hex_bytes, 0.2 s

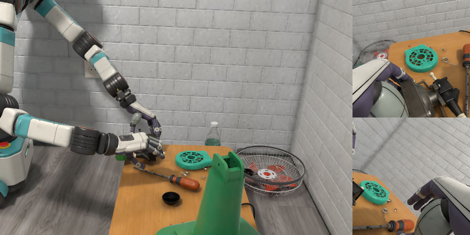R -56 591 985, 53 83 19, 77 -56 30, 50, tips 15 15 122, 21 80 124, 4 80 123, -13 80 120, -27 82 106. L -85 619 1170, 4 88 -47, -97 -8 -22, 72, tips 16 -4 123, 21 -92 122, 4 -91 123, -12 -90 120, -28 -85 106. Camera 951, 2 41 91, 100 -4 0

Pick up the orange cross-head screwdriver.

7C685A8748B280570276680080080080080080080080080080080080080080080080080080080080080060E800800800800800800800800800800800800800800800
